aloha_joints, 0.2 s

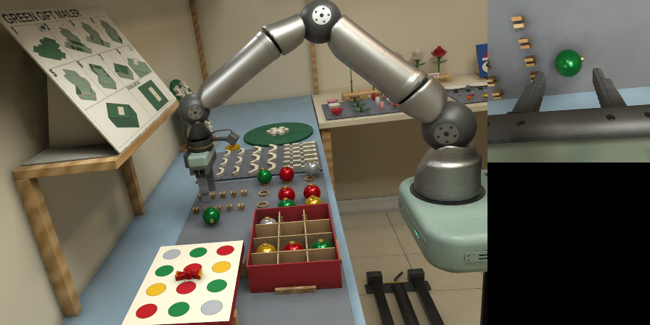R joints 22 41 31 86 -24 58 17, 626 -20 105, 2 -1 -100, 4 100 -1, 60. Torso joints 469. Base. Camera 384 972 551, 13 -93 -35, -99 -8 -14
[0.389, 0.724, 0.545, 1.501, -0.424, 1.019, 0.303, 0.55, 0.469, 0.000, 0.000, 0.000]

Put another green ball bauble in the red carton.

[0.362, 0.690, 0.519, 1.568, -0.475, 0.937, 0.468, 0.55, 0.471, 0.000, 0.000, 0.000]
